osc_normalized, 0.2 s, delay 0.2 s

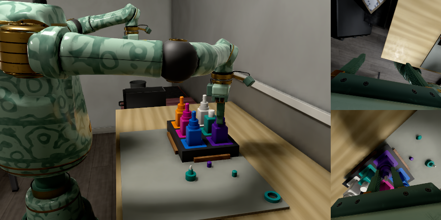R 567 -106 129, 0 -1 -100, -51 -86 0, 29. L 366 458 254, 1 0 -100, 0 -100 0, 110. Base. Camera 196 -868 449, 22 92 -33, 97 -24 -2

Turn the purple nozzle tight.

[-0.001, 0.000, 0.005, 0.007, -0.011, -0.610, 0.75, 0.000, 0.000, 0.000, 0.000, 0.000, 0.000, -1.00, 0.000, 0.000, 0.000]
